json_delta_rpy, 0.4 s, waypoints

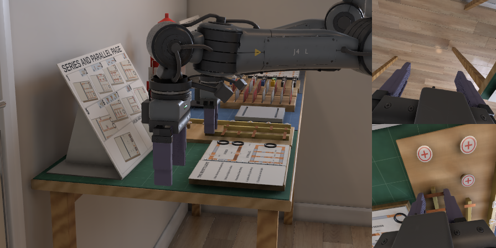R 472 -265 38, 0 0 -100, -1 -100 0, 40. L 429 419 146, 0 0 -100, 0 -100 0, 94. Base. Camera 214 1330 466, 20 -95 -25, -98 -20 0

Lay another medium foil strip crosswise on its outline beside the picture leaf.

{"right": {"position": {"x": -8.0, "y": 25.2, "z": 16.2}, "rotation": {"roll": 0.0, "pitch": -0.1, "yaw": 10.0}, "grip": 0.40}, "left": {"position": {"x": -0.1, "y": -0.1, "z": -0.4}}}
